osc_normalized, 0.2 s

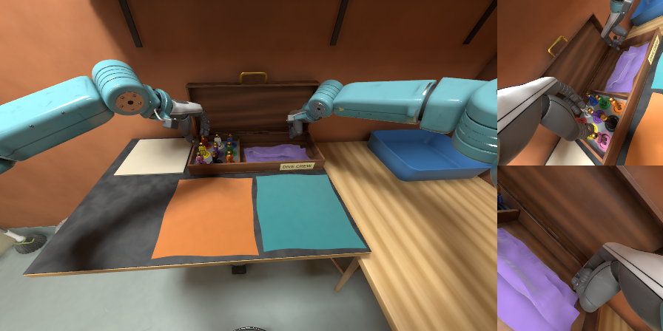R 717 -199 74, 7 1 -100, 99 8 7, 0, tips 22 44 81, 17 48 125, 6 44 74. L 610 120 153, 15 -8 -98, -86 48 -17, 31, tips 15 -24 124, 21 -70 125, 4 -70 125. Base. Head -3 43. Camera 185 -4 425, 73 -4 -68, -5 -100 0

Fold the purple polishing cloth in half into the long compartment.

[-0.003, -0.065, 0.063, -0.001, -0.001, 0.013, 1.00, 0.000, 0.000, 0.000, 0.000, 0.000, 0.000, 0.000, 0.000, 0.000, 0.000, 0.000, 0.000, 0.000, 0.000, 0.000, 0.34, 0.000, 0.000, 0.000, 0.000, 0.000, 0.000, 0.000, 0.000, 0.000, 0.000, 0.000, 0.000, 0.000, 0.000]
